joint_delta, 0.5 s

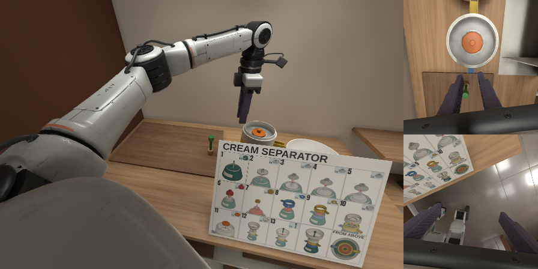R joints 107 44 -78 107 -70 108 -112, 397 -188 294, -1 0 -100, 0 -100 0, 128. L joints 104 33 -93 58 98 -100 -22, 588 283 244, 0 -1 -100, -74 -67 0, 32. Torso joints 396. Base. Head 43 38. Camera 133 59 538, 57 54 -61, 69 -73 0

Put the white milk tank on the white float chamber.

R500503500501500500498500 L500499500500500499499500 B500500462 E500500
